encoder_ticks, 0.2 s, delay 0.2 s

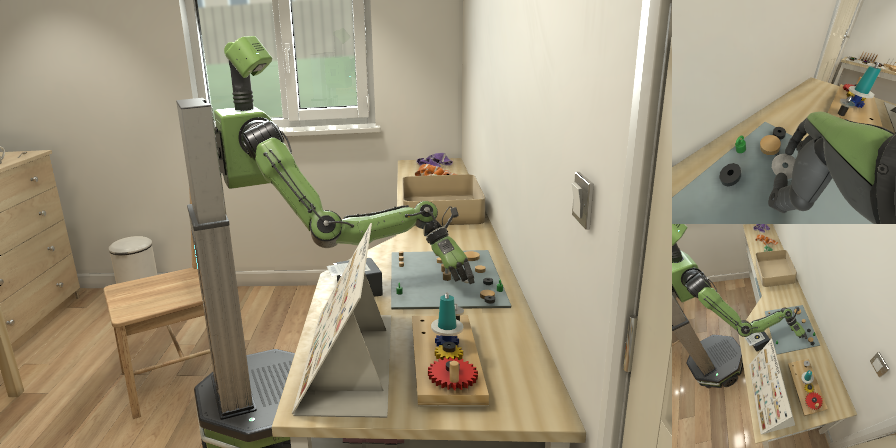R joints 20 41 75 -77 100, 535 -578 41, 40 -7 -91, -17 -99 1, 18, tips 17 23 107, 17 69 108, 7 45 64, -10 42 56. Torso joints 664. Base. Camera -238 -1873 737, 28 90 -32, 95 -31 -6
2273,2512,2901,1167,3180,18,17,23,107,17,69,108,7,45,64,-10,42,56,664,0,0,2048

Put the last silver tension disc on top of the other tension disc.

2315,2573,2841,1086,3265,3,17,27,105,18,63,105,7,45,64,-10,42,57,664,0,0,2048
